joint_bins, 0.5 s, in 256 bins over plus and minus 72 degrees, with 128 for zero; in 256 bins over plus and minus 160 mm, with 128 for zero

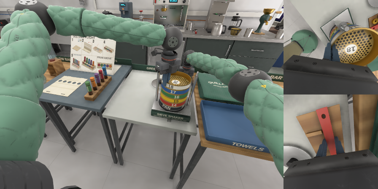R joints 90 -5 -113 29 -70 79 26, 1053 77 20, 0 0 -100, 11 -99 0, 25. L joints 116 44 -109 117 105 -81 -56, 673 144 214, 0 0 -100, 82 -57 0, 3. Torso joints 541. Camera 144 39 553, 72 32 -62, 41 -91 0

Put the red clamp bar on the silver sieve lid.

128 128 128 129 128 128 128 1 128 128 128 128 129 127 128 82 128
